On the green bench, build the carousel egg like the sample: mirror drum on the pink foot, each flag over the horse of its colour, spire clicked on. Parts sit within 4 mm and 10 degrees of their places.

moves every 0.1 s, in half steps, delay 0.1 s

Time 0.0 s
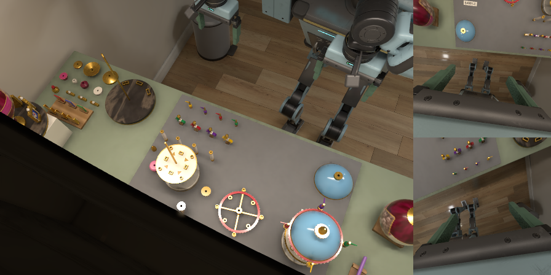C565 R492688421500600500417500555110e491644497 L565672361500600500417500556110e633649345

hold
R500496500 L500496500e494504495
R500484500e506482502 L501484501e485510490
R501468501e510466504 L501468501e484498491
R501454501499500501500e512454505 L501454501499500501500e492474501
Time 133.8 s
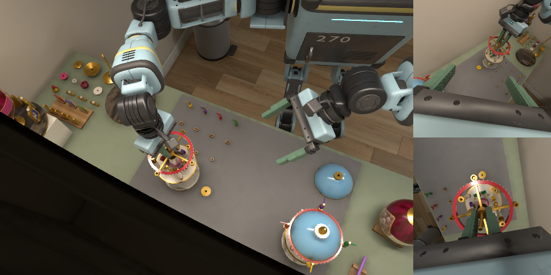C565 R456711337515598491453500412018e447664419 L522675330425564485480500598110e640647342

R500500500500496500500
R500498500500494500500
R500498500500494500500
hold
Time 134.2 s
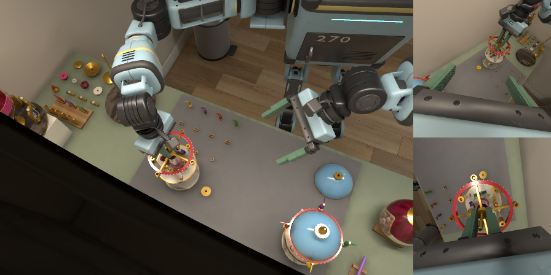C565 R456711337516598492456500410018e447664419 L522675330425564485480500598110e640647342

R499500501500498500500
hold
hold
hold
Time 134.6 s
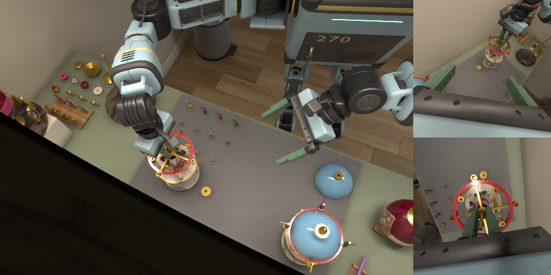C565 R456711337516598492458500409018e447664419 L522675330425564485480500598110e640647342

hold
R500500500500502500500
R500502500504504501500
R500504500504504501500
R500504500
R500504500
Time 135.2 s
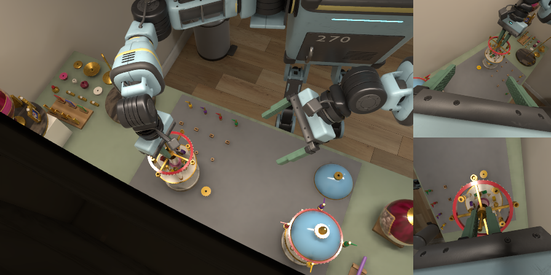C565 R456711337515599494456501410018e447664418 L522675330425564485480500598110e640647342

R500502500500498500500
R500502500501494501500
R500500500501490501500
R500502500500490500500
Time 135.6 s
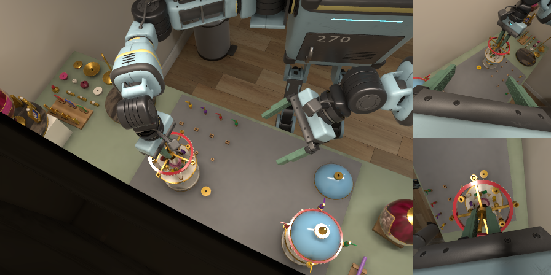C565 R456712337515599494458501409018e448665418 L522675330425564485480500598110e640647342

R500502500
R500502500
R500504500499502499500
R500506500499504499500
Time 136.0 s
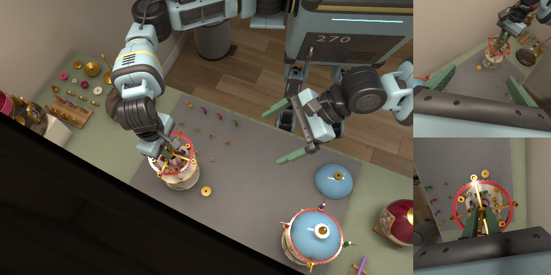C565 R456712337515599495462501408018e448665417 L522675330425564485480500598110e640647342

R500506500496504499500
R499508501496504499500
R500500500500500500500
R500500500501500501500
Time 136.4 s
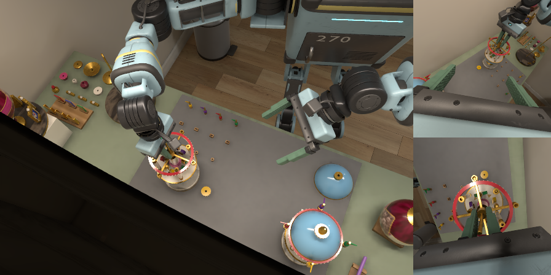C565 R456712337516598493459500409019e447665418 L522675330425564485480500598110e640647342

hold
hold
hold
hold
R499498501497502497500
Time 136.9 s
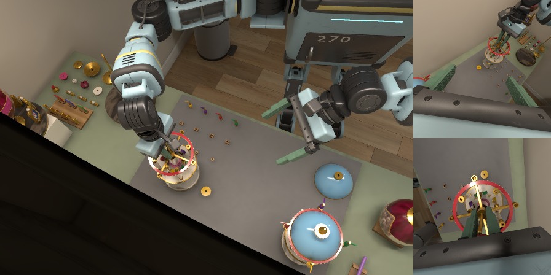C565 R456712337516599494459501409018e447665418 L522675330425564485480500598110e640647342

R499498501496502496500
R500498500
R500500500497500497500
R499498499497500495500
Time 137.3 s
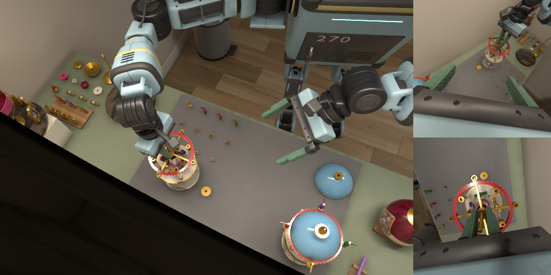C565 R456712337518598492459500409018e447665419 L522675330425564485480500598110e640647342

hold
R500500500499500499500
hold
hold
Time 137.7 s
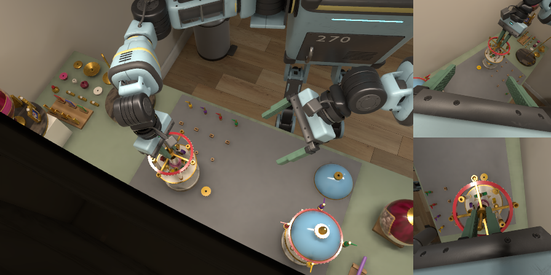C565 R456712337520598490458499409018e447665420 L522675330425564485480500598110e640647342

hold
hold
R501500499
hold
R501500499
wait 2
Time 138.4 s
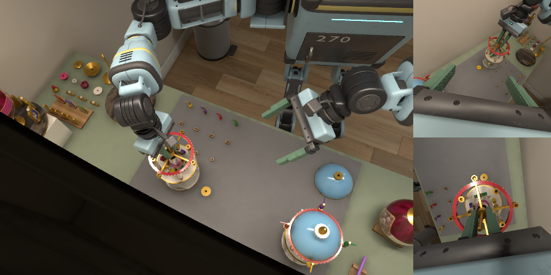C565 R456712337520598490458499409018e447665420 L522675330425564485480500598110e640647342

hold
R500498500503500500500
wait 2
R500500500
R500502500
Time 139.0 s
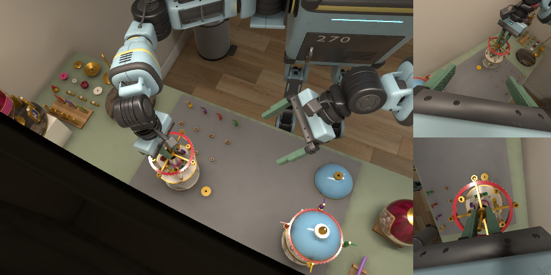C565 R456712337520598492459501409018e447665419 L522675330425564485480500598110e640647342

R500506500
R500508500497500500500
R500506500
R500504500497498500500
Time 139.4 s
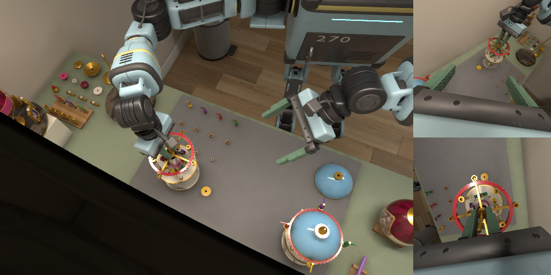C565 R456713337520598491458500409018e447666420 L522675330425564485480500598110e640647342

hold
R499504499499500499500
hold
hold
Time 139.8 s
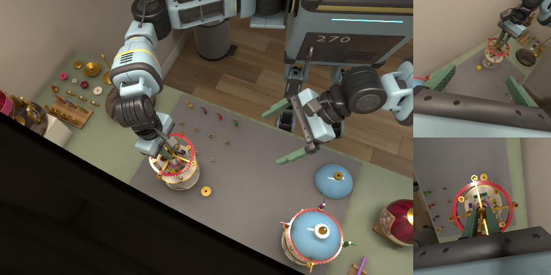C565 R456714337520597489459499409018e447666420 L522675330425564485480500598110e640647342

hold
R500502500500500500511
hold
hold
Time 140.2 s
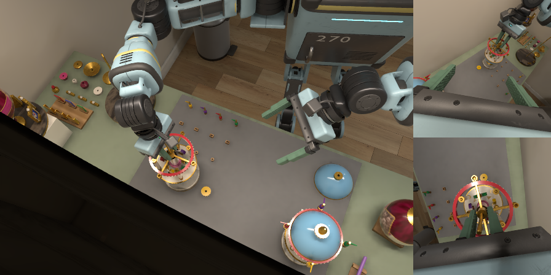C565 R456714337520597489459498409029e447666420 L522675330425564485480500598110e640647342

hold
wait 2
R499478501
R497452503503500500500
R496424504503502500500
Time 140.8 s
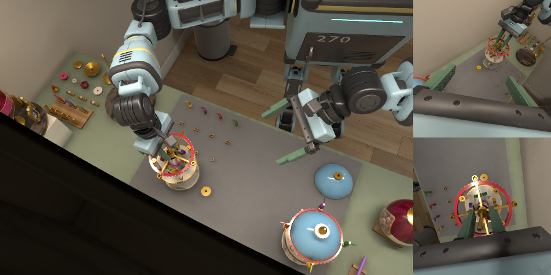C565 R456711337520597489459499409029e447666420 L522675330425564485480500598110e640647342

R497404503501504501500
R496384502502506504500
R502380507503508505500e510458477
R520416531505510507500e502470504
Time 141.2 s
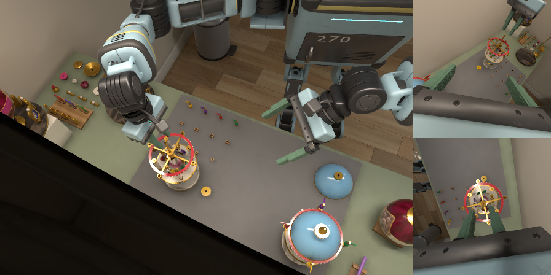C565 R455689338518598490456499410029e448661417 L522675330425564485480500598110e640647342

R538468557505510507500e491494535
R545532569505510507500e484520560
R547578571505510507500e483532573
R548604569505510507500e488534574
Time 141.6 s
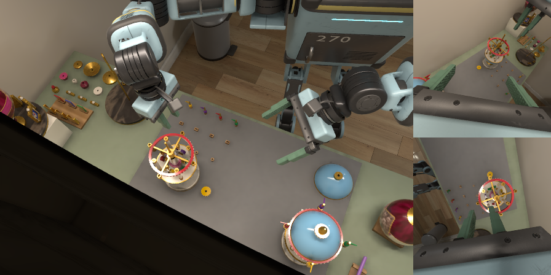C565 R464689352511599492448499415029e446661428 L522675330425564485480500598110e640647342

R548610566506510505500
R548610564506510505500
R545610564506510505500
R545608564506510505500
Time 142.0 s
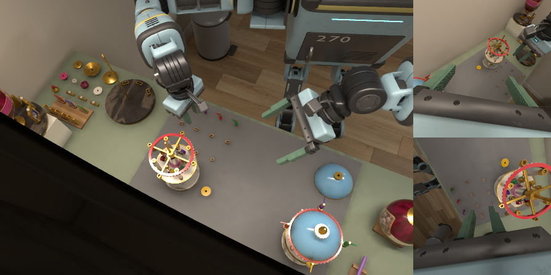C565 R473709364506600495442499418029e445666438 L522675330425564485480500598110e640647342

R545608564505510507500
R544606563503510505500
R542602561504510504500
R537590554504508504500
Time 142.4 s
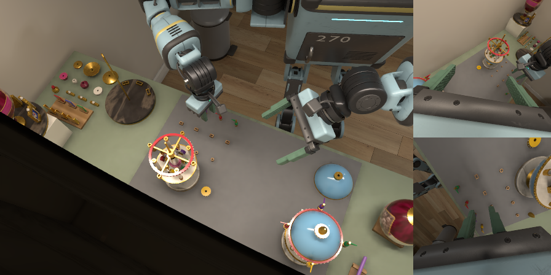C565 R483733378502600498436499423029e445669447 L522675330425564485480500598110e640647342

R533576545
R526558534501502501500
R518540524
R509522514
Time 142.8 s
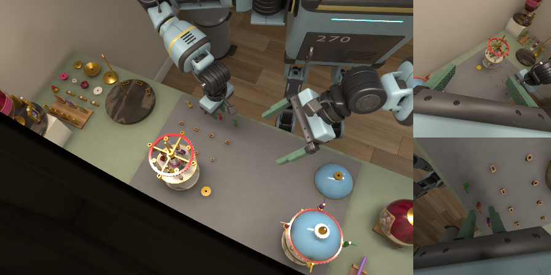C565 R489748387500600500434500425029e445670447 L522675330425564485480500598110e640647342

hold
hold
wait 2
R500514500
R501528501500498500500
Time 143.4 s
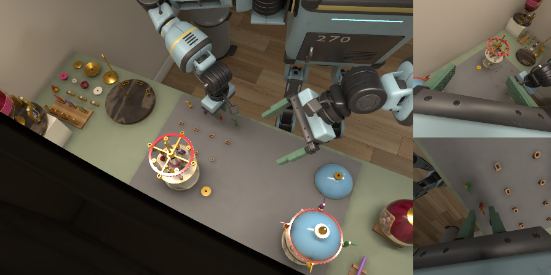C565 R490750388500600500434500425029e445671447 L522675330425564485480500598110e640647342

R501536501
R500538500
R500534500
R500524500
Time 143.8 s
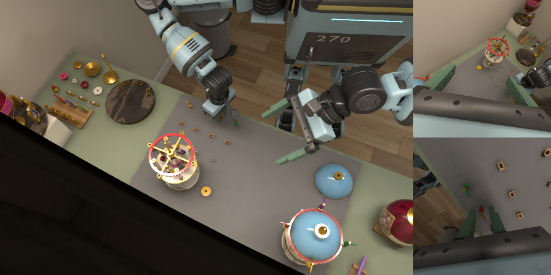C565 R490757389500600500435500424029e445672444 L522675330425564485480500598110e640647342

R500512500
hold
hold
hold
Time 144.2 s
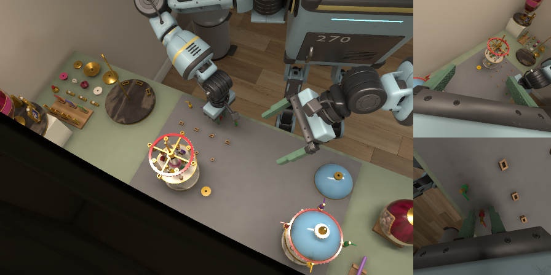C565 R490760389500600500435500424029e445673443 L522675330425564485480500598110e640647342

R500500500500500500479
hold
hold
hold
hold
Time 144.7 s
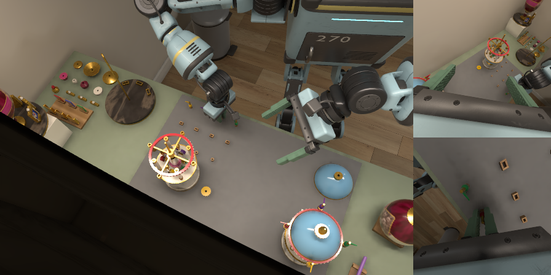C565 R491760389501600500435500424011e445673443 L522675330425564485480500598110e640647342

R499500499499500501497
R499488499499500501497
R499468499500500500497
R493444493
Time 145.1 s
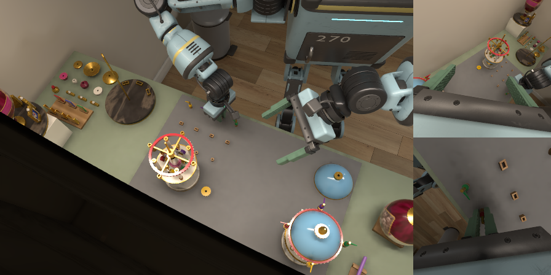C565 R490758389500600500435500424011e445673443 L522675330425564485480500598110e640647342

R481424486500500500497
R469410472500500500497
R457400462501498499497
R448396456501498499497
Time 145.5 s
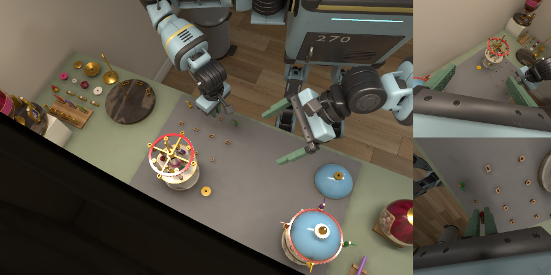C565 R485741384500600499435500424011e445670448 L522675330425564485480500598110e640647342

R445396454500500500497
R442398448500500500497
R437404444500498500497
R431414439500498500497
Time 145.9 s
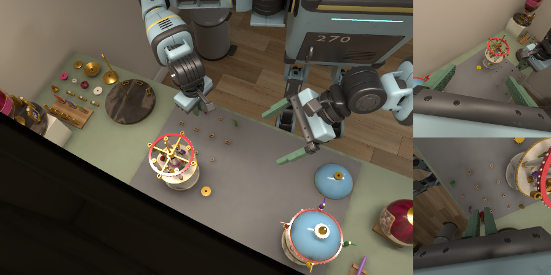C565 R473718373500600499435500424011e445668447 L522675330425564485480500598110e640647342

R424426432500500500497
R415446427500500500497e499484438
R410470423500500500497e503482433
R413490426500500503497e506484439
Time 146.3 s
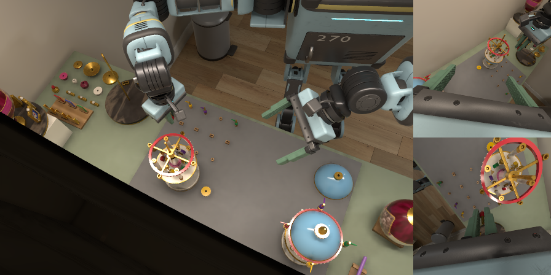C565 R455704358501600500436501423011e445666436 L522675330425564485480500598110e640647342

R425510437500500503497
R443516450499500501497
R464528468499500501497
R481526486499500504497
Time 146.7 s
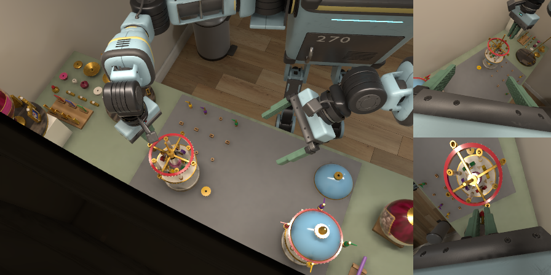C565 R441706346501600500436501423011e446663423 L522675330425564485480500598110e640647342

R491514495500500503497
R499506499499500501497
R500502500499500501497
R500500500500500500497
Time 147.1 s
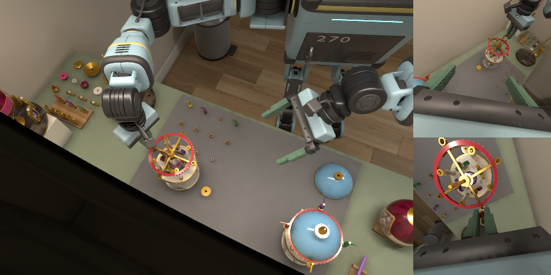C565 R440708345500600500436500423011e447664421 L522675330425564485480500598110e640647342

R500500500500500500497
R500502500499502501497
R500504500496504504497
R499506499498504506497
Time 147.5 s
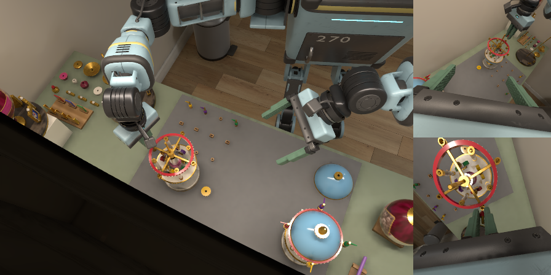C565 R440709345499600499435499424011e447664422 L522675330425564485480500598110e640647342

R499508499499502504497
R501510499500500500497
R500510500500500500497
R500510500500500500497
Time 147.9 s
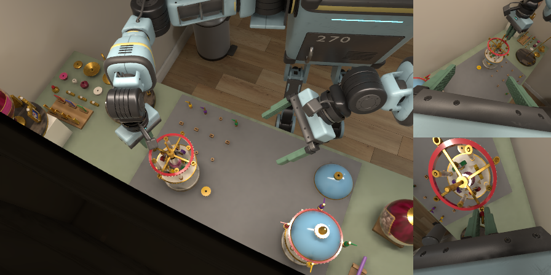C565 R440710344497600498435497424011e446665422 L522675330425564485480500598110e640647342

R500510500500500500497
R500510500500500500497
R500510500500500500497
R500508500500500500497
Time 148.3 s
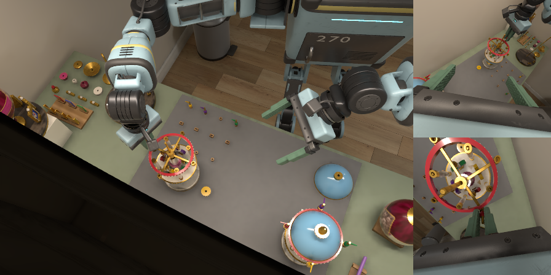C565 R439713344497600498434496425011e446665422 L522675330425564485480500598110e640647342

R500504500500500500497
R500500500500500500497
R500500500500500500497
R500500500500500500497
R500500500500500500510
hold
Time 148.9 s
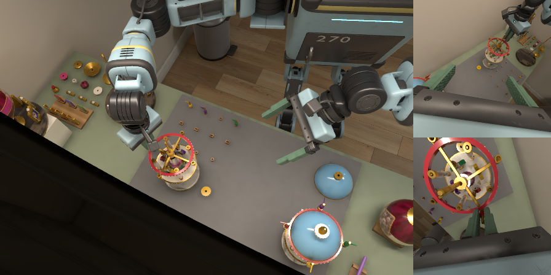C565 R439713344497600498434496425011e446665423 L522675330425564485480500598110e640647342

hold
hold
hold
hold
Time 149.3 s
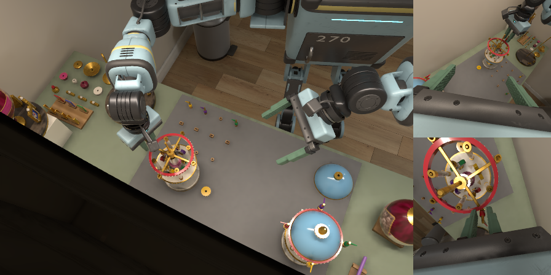C565 R439713344497600498434496425021e446665423 L522675330425564485480500598110e640647342

hold
hold
R501478501503500497507
R504454504505500494500
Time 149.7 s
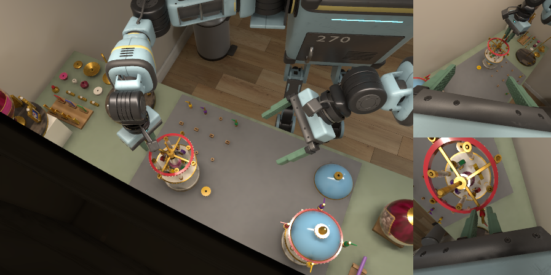C565 R440712345498600499434498425023e446665422 L522675330425564485480500598110e640647342

R518434510504498496500
R535426521500496497500
R565432539496490496500
R591448554495484493500
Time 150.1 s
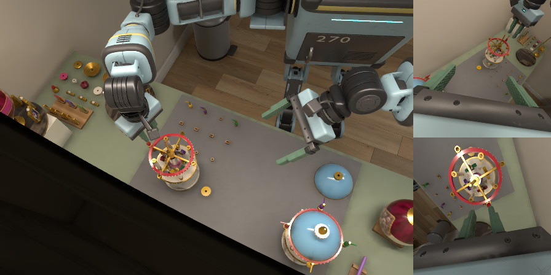C565 R445699348500600499436500423028e447663422 L522675330425564485480500598110e640647342

R606474562495480493500
R609500561495478490500
R604536557495478488500
R595564552495480488500
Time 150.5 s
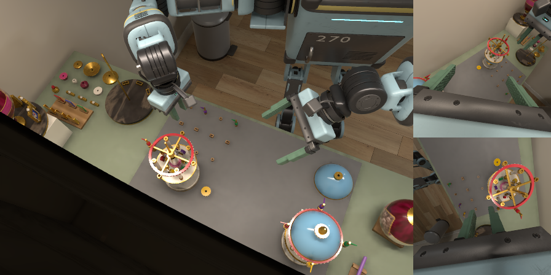C565 R467695361506600495448499414028e445664433 L522675330425564485480500598110e640647342

R586588547496480489500
R578600542496478489500
R569606537496478489500
R563610534496478489500
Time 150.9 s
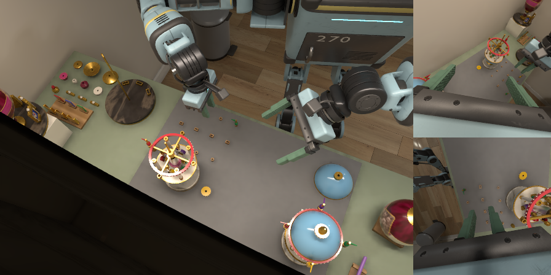C565 R485714371515599494462500407028e445667443 L522675330425564485480500598110e640647342

R559610533496478489500
R556606533496480489500
R550592528497484492500
R543576524498490493500
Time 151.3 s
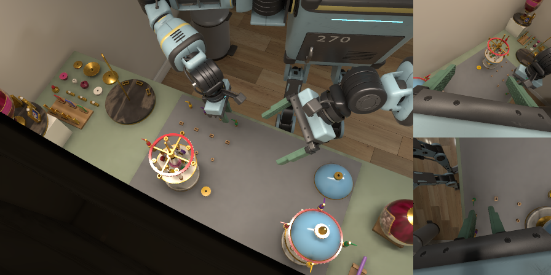C565 R498737378523597495477500403028e445669446 L522675330425564485480500598110e640647342

R532558518
R521542513500498500500
R510522506
hold
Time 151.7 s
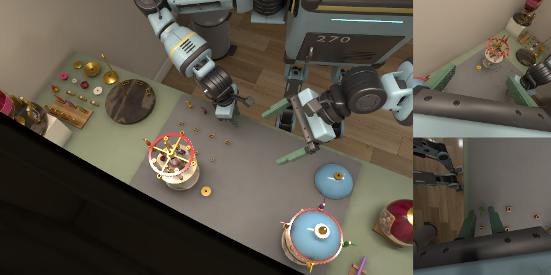C565 R504749382525597495481500402028e445672442 L522675330425564485480500598110e640647342

hold
R500500500
R500502500
R501514501
R501528501500502500500
R501538501
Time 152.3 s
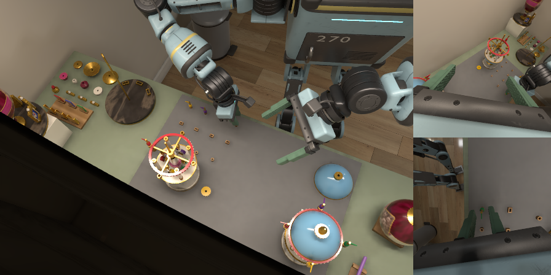C565 R505750382525597495481500402028e445672442 L522675330425564485480500598110e640647342

R501540501
R500536500
R500526500
R500514500
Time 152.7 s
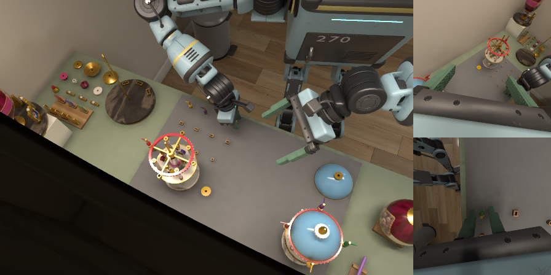C565 R505759382526597495480500402028e445675439 L522675330425564485480500598110e640647342

hold
hold
hold
R500500500500500500480
hold
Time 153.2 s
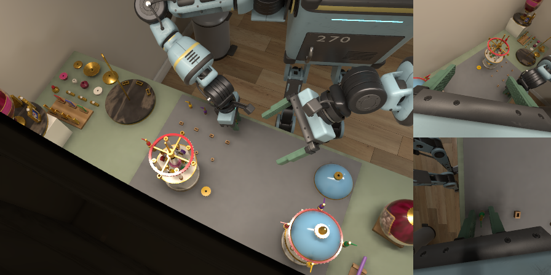C565 R505760382525597495480500402028e445675439 L522675330425564485480500598110e640647342

hold
hold
hold
hold
R499488499500500500497
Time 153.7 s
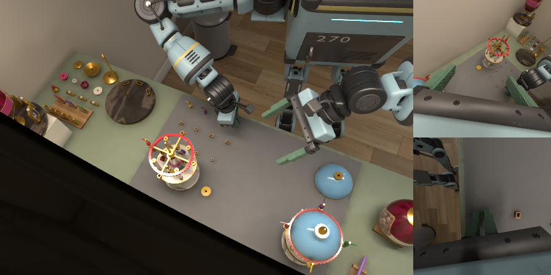C565 R505760382525597495480500402011e445675439 L522675330425564485480500598110e640647342

R499466499500500500497
R495442490500506500500
R489424477500516500500
R478414462500534500500
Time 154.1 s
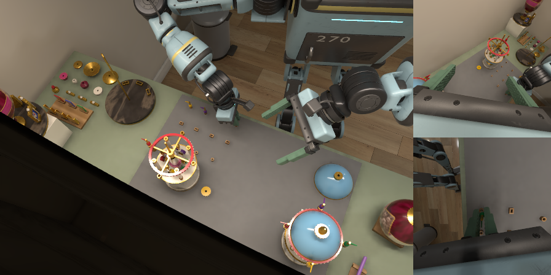C565 R504751381525597494476500403011e445673441 L522675330425564485480500598110e640647342

R473410452500556500500
R471414448500572500500
R470420447499576499500
R470424449499576499500
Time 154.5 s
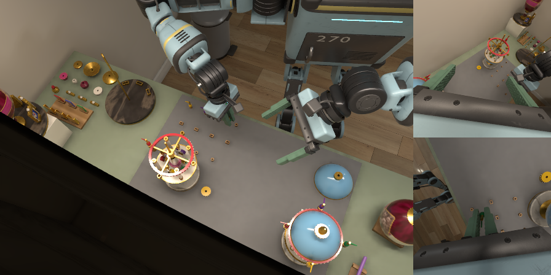C565 R498732370520597484437500422011e445670443 L522675330425564485480500598110e640647342

R470424449500576500500
R470424449500576500500
R469424451500576500500
R467426452500576500500e503486449
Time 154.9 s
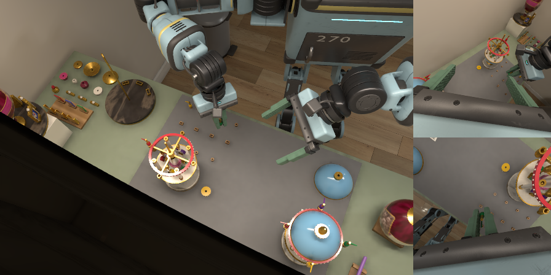C565 R491715359508597475405500468011e445668439 L522675330425564485480500598110e640647342

R467426452500576500500e505480443
R467424452500578500500
R469426454500578500500
R469426454500576500500
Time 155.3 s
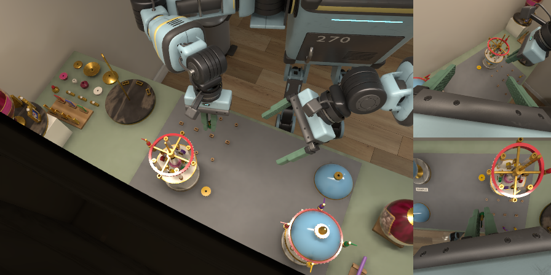C565 R483697348492597476405500532011e446664423 L522675330425564485480500598110e640647342

R467426452500576500500
R466430451500576500500
R466434448500576500500e529458434
R467462450500576500500e528448450
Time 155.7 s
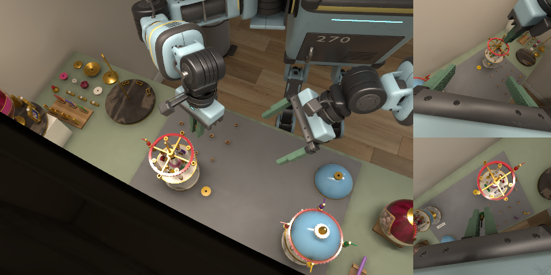C565 R477683338482597483432500574011e450660412 L522675330425564485480500598110e640647342

R469506454499576501500e524462460
R475552468499576501500
R488584487499576501500
R496594499500564500500
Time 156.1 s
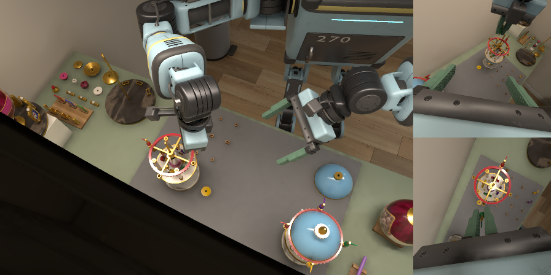C565 R471687330475597496484500599011e455653402 L522675330425564485480500598110e640647342

R500592503500546500500
R500578503500528500500
R501562501500514500500
R501538501e499508501
